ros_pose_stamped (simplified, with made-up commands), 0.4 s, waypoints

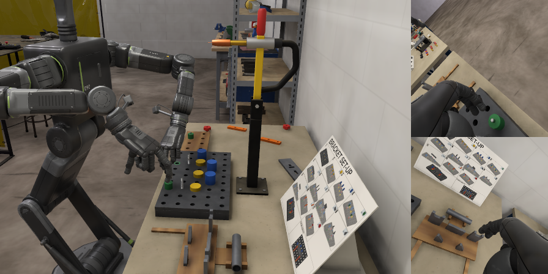R 462 -382 222, 0 0 -100, 100 0 0, 96, tips 15 -12 123, 24 105 124, 6 106 125, -10 40 66, -22 39 60. L 397 -77 91, 1 1 -100, 8 100 1, 38, tips 15 -20 125, 24 -72 125, 7 -73 125, -10 -40 66, -22 -39 59. Base. Camera 834 -1127 670, -25 89 -39, 96 28 0
right_pose: {position: {x: 0.4616, y: -0.3824, z: 0.2218}, orientation: {x: -0.707, y: -0.707, z: 0.001, w: 0.001}}
right_gripper: {position: 0.0960}
right_thumb: {thumb_x: 0.0151, thumb_y: -0.0123, thumb_z: 0.1230}
right_index: {index_x: 0.0239, index_y: 0.1054, index_z: 0.1244}
right_middle: {middle_x: 0.0059, middle_y: 0.1063, middle_z: 0.1253}
right_ring: {ring_x: -0.0099, ring_y: 0.0400, ring_z: 0.0660}
right_little: {little_x: -0.0216, little_y: 0.0386, little_z: 0.0599}
left_pose: {position: {x: 0.3968, y: -0.0773, z: 0.0913}, orientation: {x: 0.038, y: 0.999, z: 0.003, w: 0.003}}
left_gripper: {position: 0.0376}
left_thumb: {thumb_x: 0.0152, thumb_y: -0.0202, thumb_z: 0.1245}
left_index: {index_x: 0.0235, index_y: -0.0725, index_z: 0.1254}
left_middle: {middle_x: 0.0066, middle_y: -0.0732, middle_z: 0.1253}
left_ring: {ring_x: -0.0098, ring_y: -0.0404, ring_z: 0.0658}
left_little: {little_x: -0.0216, little_y: -0.0389, little_z: 0.0591}
base: {forward: 0.0000, left: 0.0000, turn_left: 0.000}

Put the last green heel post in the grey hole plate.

right_pose: {position: {x: 0.4616, y: -0.3817, z: 0.2217}, orientation: {x: -0.707, y: -0.707, z: 0.001, w: 0.000}}
right_thumb: {thumb_x: 0.0149, thumb_y: -0.0120, thumb_z: 0.1231}
right_index: {index_x: 0.0231, index_y: 0.1056, index_z: 0.1242}
right_middle: {middle_x: 0.0060, middle_y: 0.1063, middle_z: 0.1253}
right_ring: {ring_x: -0.0095, ring_y: 0.0404, ring_z: 0.0656}
right_little: {little_x: -0.0213, little_y: 0.0386, little_z: 0.0597}
left_pose: {position: {x: 0.3734, y: 0.0408, z: 0.1013}, orientation: {x: 0.086, y: 0.996, z: 0.001, w: -0.002}}
left_gripper: {position: 0.0374}
left_thumb: {thumb_x: 0.0154, thumb_y: -0.0197, thumb_z: 0.1245}
left_index: {index_x: 0.0235, index_y: -0.0724, index_z: 0.1254}
left_ring: {ring_x: -0.0099, ring_y: -0.0409, ring_z: 0.0648}
left_little: {little_x: -0.0212, little_y: -0.0394, little_z: 0.0588}
base: {forward: 0.0002, left: 0.0002, turn_left: 0.000}
